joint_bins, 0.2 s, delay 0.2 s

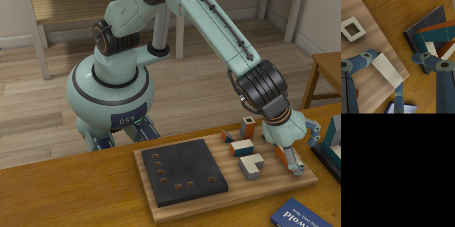R joints -3 28 73 35 60 -28, 628 155 54, 15 51 -85, 95 17 27, 76, tips 0 -52 147, 32 18 145, -41 26 147. Torso joints 30. Base. Camera 979 -424 658, -65 42 -63, 53 85 1

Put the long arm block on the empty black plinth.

133 113 143 128 117 147 115 128 127 128 130 129 129 126 130 128 128 128 128 128
